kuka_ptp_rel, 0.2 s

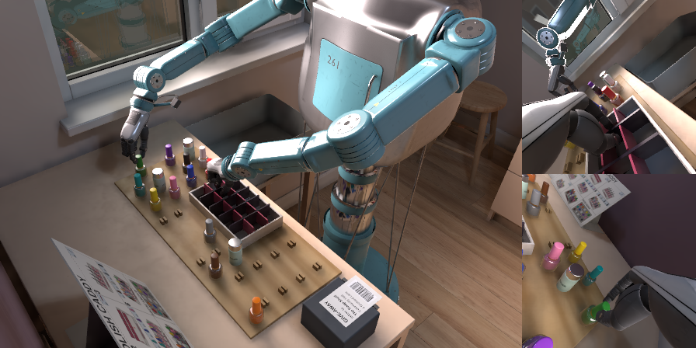R joints 32 48 -33 76 65 -45 -18, 537 -370 80, 4 1 -100, 92 39 4, 6, tips 15 31 125, 16 61 126, 7 43 74. L joints 71 -2 -112 63 101 -20 -31, 414 -142 47, 1 -12 -99, -11 99 -12, 0, tips 15 -36 124, 17 -54 126, 7 -45 62. Torso joints 397. Base. Camera 947 677 922, -49 -59 -64, -78 63 1

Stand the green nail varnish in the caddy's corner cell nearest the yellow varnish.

R: PTP_REL {A1 -0.29, A2 0.04, A3 0.14, A4 0.12, A5 0.03, A6 0.35, A7 0.17}
R: GRIP(0.0)
R: SET_thumb({thumb_x 0.7, thumb_y 5.7, thumb_z -2.0})
R: SET_index({index_x 1.0, index_y -8.0, index_z -2.8})
R: SET_middle({middle_x 0.0, middle_y 0.0, middle_z -3.1})
L: PTP_REL {A1 2.04, A2 0.50, A3 -0.97, A4 2.40, A5 -1.08, A6 0.38, A7 3.23}
L: GRIP(8.0)
L: SET_thumb({thumb_x -0.1, thumb_y 7.5, thumb_z -0.1})
L: SET_index({index_x -1.9, index_y -9.7, index_z -0.2})
L: SET_middle({middle_x 0.0, middle_y 1.0, middle_z 4.1})
